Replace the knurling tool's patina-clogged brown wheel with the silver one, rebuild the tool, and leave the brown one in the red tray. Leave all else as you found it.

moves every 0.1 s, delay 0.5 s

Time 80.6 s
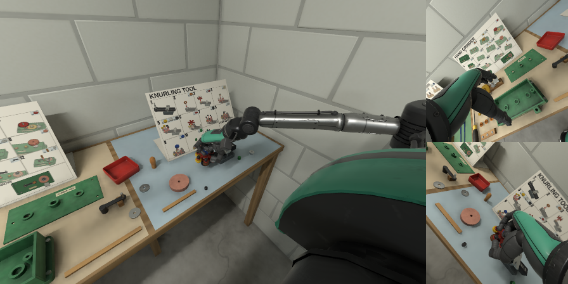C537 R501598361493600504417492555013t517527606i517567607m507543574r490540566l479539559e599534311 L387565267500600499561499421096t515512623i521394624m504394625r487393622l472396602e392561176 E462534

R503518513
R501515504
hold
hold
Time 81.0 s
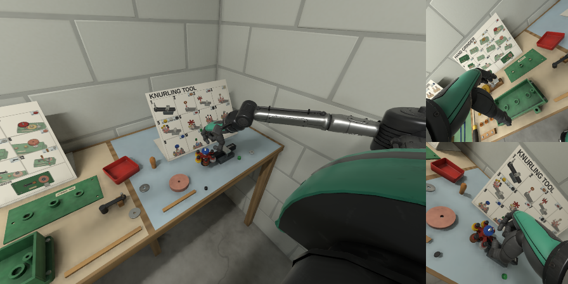C537 R503599377495600506433492574013t517527606i517567607m507543574r490540566l479539559e595540315 L387565267500600499561500421096t515512623i521394624m504394625r488393622l472396602e392561176 E462534

hold
hold
R501506499500503500500
R501513499500506500500t500502500i500498500
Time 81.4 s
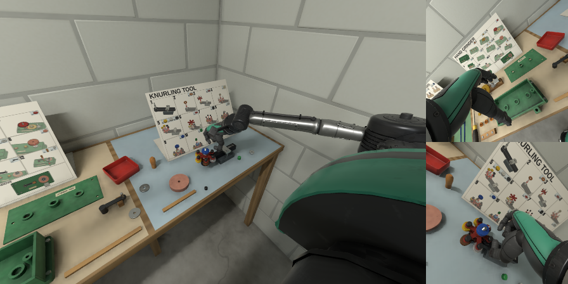C537 R504604380495600506436492577013t517527606i517567607m507543574r490540566l479539559e594543316 L387565267500600499561499421096t515512623i521394624m504394625r487393622l472396602e392561176 E462534

R501516498t500504500i500495500
R501514499t500504500
R500508499t500503500i501495500
R500503500t500502500i501495500
R500500500t500502500i501495500
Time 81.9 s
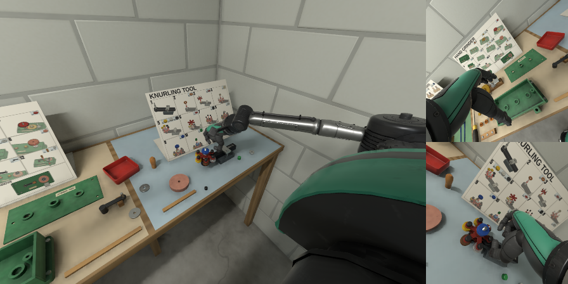C537 R504606380495600507438492578013t517527606i517567607m507543574r490540566l479539559e594544316 L387565267500600499561499421096t515512623i521394624m504394625r487393622l472396602e392561176 E462534

Rt500502500i500495500
Rt500503500i499500500
Rt500499499i500499499
Rt501502498i501497498m500500498r500500498l500500499
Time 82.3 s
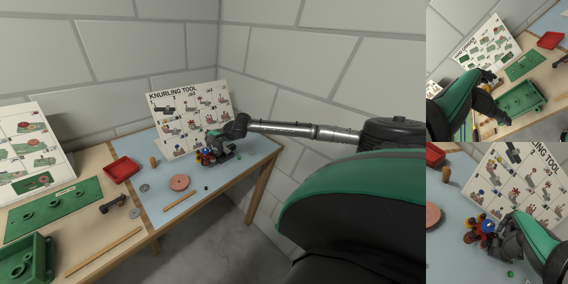C537 R504610380496600507440492580006t517531607i518561608m507543574r490540566l479539559e593545316 L387565267500600499561499421096t515512623i521394624m504394625r487393622l472396602e392561176 E462534

R500501500m500500497r500500497l501500497
R500502500t500502499m500500497
R500503499t500502499i500497499m500500497r500500497l501500497
Rm500500497r500500497
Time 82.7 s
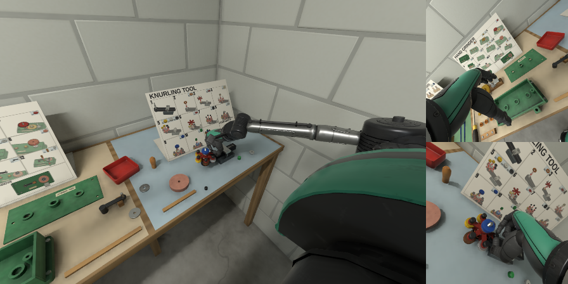C537 R504610380496600507440492580003t517533607i518559608m507543574r490540566l479539559e593545316 L387565267500600499561499421096t515512623i521394624m504394625r487393622l472396602e392561176 E462534

Rm500500497l500501498
R500501500t500501500m500500497r500501498
hold
Rt500503499i501495498
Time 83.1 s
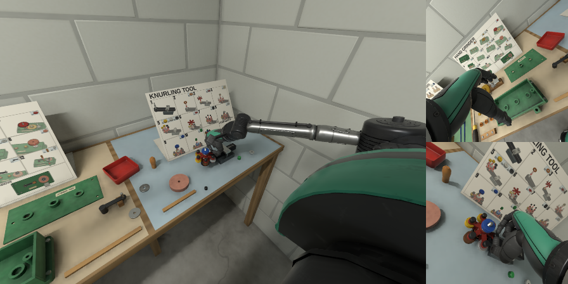C537 R504611380495600507440492580002t518534606i519557607m507544571r490540563l479539557e593545316 L387565267500600499561499421096t515512623i521394624m504394625r487393622l472396602e391561176 E462534

Rt501508496i502491495
Rt502513493i503486492m500501499r499501499l500501499
Rt502515492i503485491m500501498r500501498l500501498
Ri503484491m500501498r500501497
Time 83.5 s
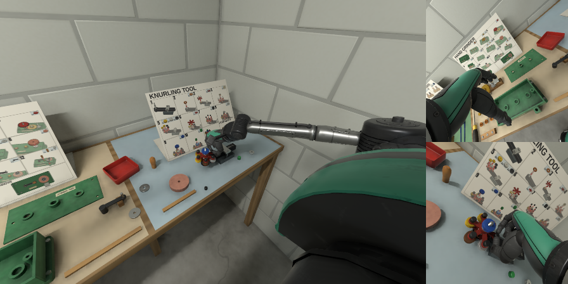C537 R504611380495600507440492580001t517534606i519557607m507544566r490541560l479540554e593545316 L387565267500600499561499421096t515512623i521394624m504394625r488393622l472396602e391561176 E462534

R500499500m500500498l500501498
R500497500m500500498
R500495500t502516491r499501499
R500492500
R500489500
R500486500
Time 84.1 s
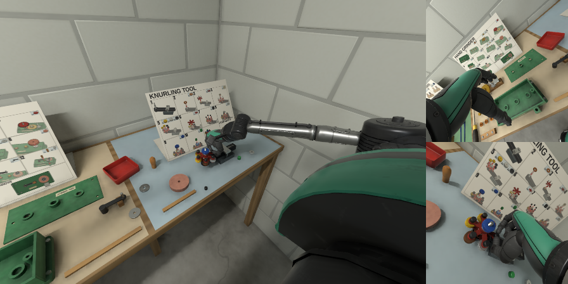C537 R504611380495600507440492580002t518534606i519557607m507545565r490542558l479541553e593545316 L387565267500600499561499421096t515512623i521394624m504394625r487393622l472396602e391561176 E462534

R500485499
R500486499
R500491500
hold
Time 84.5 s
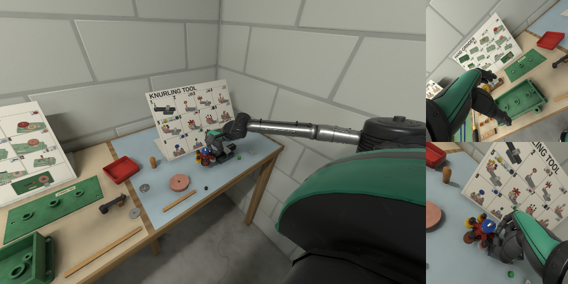C537 R504610380496600506440492580001t518534607i519557608m507545563r490543556l478542551e593545316 L387565267500600499561499421096t515512623i521394624m504394625r487393622l472396602e392561176 E462534

hold
R511500506t501514492i503486490
R524500513t501511494i502489492
R537500519500499500500t501509495i502490494
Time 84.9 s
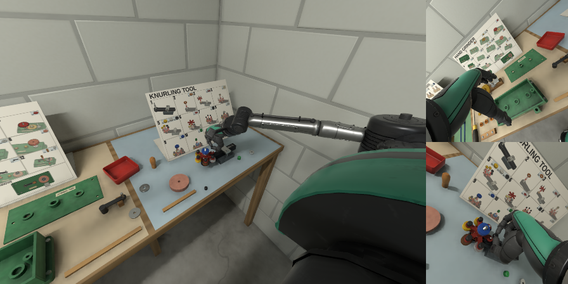C537 R504603380496600507440492580001t518534607i519556609m507545563r489543556l478542551e594543316 L387565267500600499561499421096t515512623i521394624m504394625r487393622l472396602e392561176 E462534

R544500522t501508496i502492495
R547500525500499501500t501507496i502493495
R547500525500498501500t500506497i501494496
R547501525t500505497
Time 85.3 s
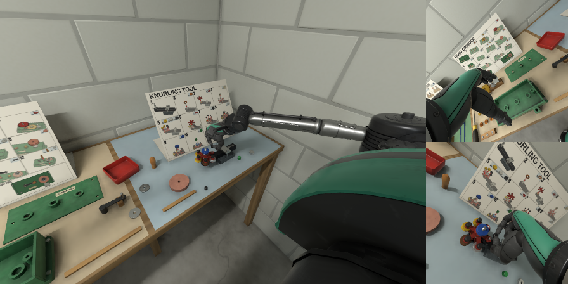C537 R507603382496600507441492580001t518534607i518556608m507545563r489543556l478542551e596541315 L387565267500600499561499421096t515512623i521394624m504394625r487393622l472396602e392561176 E462534

R547500525500499500500
R547501524500499500500i501494497
R547501524500498500500t501504498i501495497
R544509523
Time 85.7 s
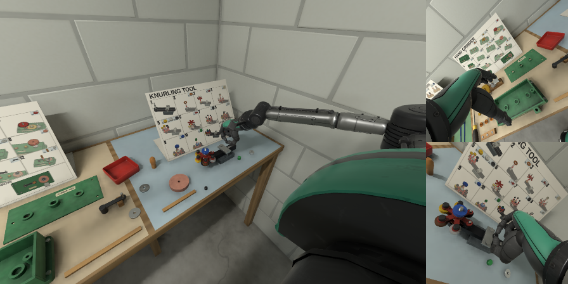C537 R524604391495600507439492579002t518534606i519557608m507545563r489543556l478542551e600534311 L387565267500600499561499421096t515512623i521394624m504394625r487393622l472396602e391561176 E462534

R539520520
R526535513500499500500
R513544507t500504498
R503542502
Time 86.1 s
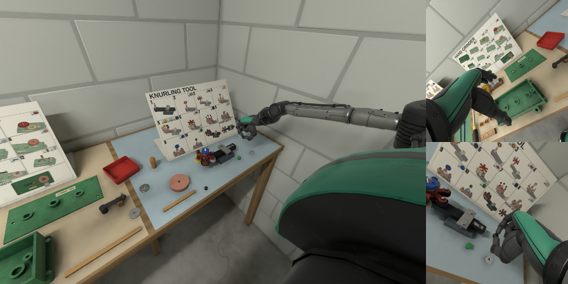C537 R544604401495600506438492578002t518534606i519557608m507545563r489543556l478542551e600533310 L387565267500600499561499421096t515512623i521394624m504394625r487393622l472396602e392561176 E462534

R501532500501500499500
R500521499
R500514499t500503498i501496498
Rt500501499i500499499
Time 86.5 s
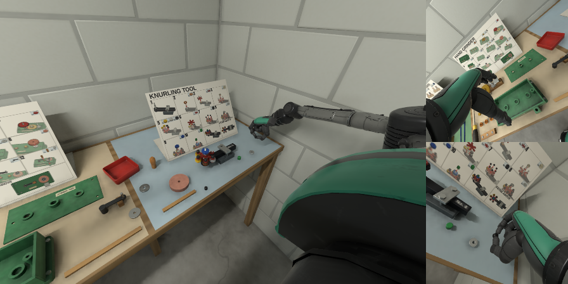C537 R557611408494600506437492577002t518534606i519557608m507545563r489543556l478542551e598538312 L387565267500600499561500421096t515512623i521394624m504394625r487393622l472396602e391561176 E462534

R500502500t500499500i500501500
Rt500498500i500501500
Rt500497500i500501500
Rt500497500i500502500
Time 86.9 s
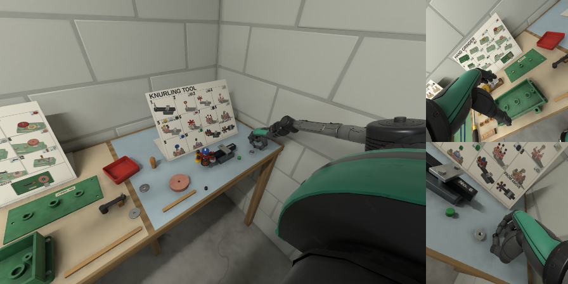C537 R558626409495600506436492577002t518534606i519557608m507545563r489543556l478542551e595546315 L387565267500600499561499421096t515512623i521394624m504394625r487393622l472396602e392561176 E462534

Rt500495500i499507499m500500502r500499501l500499501
Rt500495500i499508499m500499506r500498504l500500503
Rt499497500i499506500r500499503l501498505
Rm500500506r501498504l500499503
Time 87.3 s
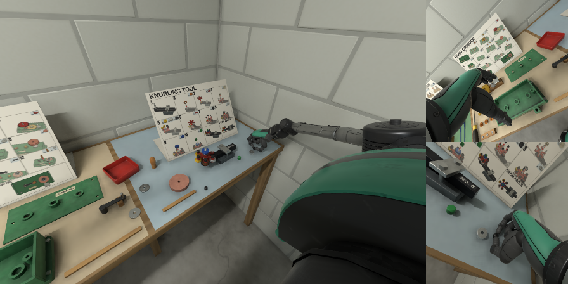C537 R558627409495600507437492577004t518533606i519558608m507545563r489543556l478542551e595546315 L387565267500600499561499421096t515512623i521394624m504394625r487393622l472396602e392561176 E462534

Rm499500506r500499505l501498504
hold
Rr500501503l501499503
Rm500500501r500500502
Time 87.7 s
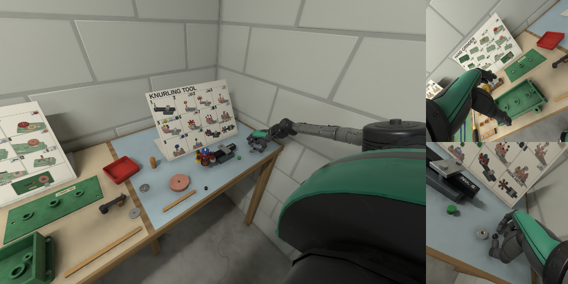C537 R558627409495600507437492577013t518527606i518565607m507544567r490541559l478541553e595546315 L387565267500600499561499421096t515512623i521394624m504394625r487393622l472396602e392561176 E462534

Rl500500501
R500497500r500500501
R500486500
R500472500
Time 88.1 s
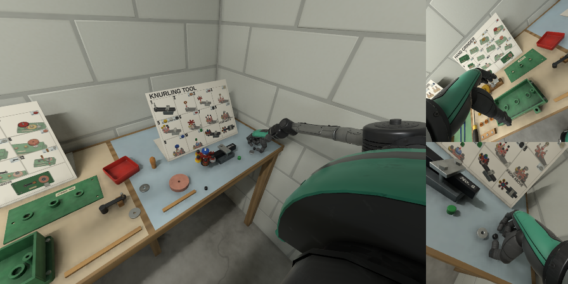C537 R558627409495600507437492577014t517526606i517567608m506544573r490540564l479539558e595546315 L387565267500600499561499421096t515512623i521394624m504394625r487393622l472396602e392561176 E462534

R499458499
R496452497500501500500
R490458493500505500500
R483470488499510500500
R476484483499515500500
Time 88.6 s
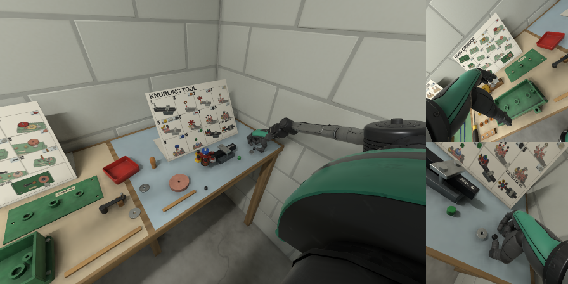C537 R558624409495600507437492577014t517526606i517567608m506543574r490540566l478539559e596543314 L387565267500600499561499421096t515512623i521394624m504394625r487393622l472396602e391561176 E462534

R472493480499518500500
R469499478500519500500e503494496
R469500478500519500500
R468499479501519500500
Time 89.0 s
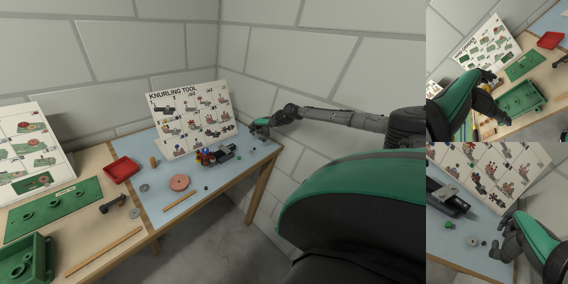C537 R555607407496600507440492580014t517526606i517567608m506543574r490540566l478539559e600533310 L387565267500600499561499421096t515512623i521394624m504394625r488393622l472396602e391561176 E462534

R469500479500519500500
R468499479500519500500
R469500479500519500500
R468500478500519500500
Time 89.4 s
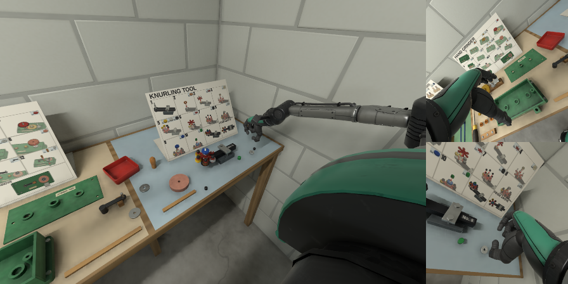C537 R544604398497600507461492592014t517526606i517567608m506543574r490540566l478539559e602530308 L387565267500600499561499421096t515512623i521394624m504394625r487393622l472396602e392561176 E462534

R468500478500519500500
R469500478500519500500
R469501478500519500500
R468501478500519500500
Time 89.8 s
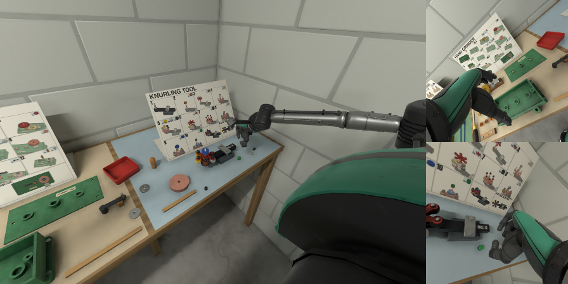C537 R531604389499600508487492599014t517526606i517567608m506543574r490540566l478539559e599535311 L387565267500600499561499421096t515512623i521394624m504394625r487393622l472396602e392561176 E462534

R469501478499518499500
R474501481499515499500
R481501486499512499500
R489500492
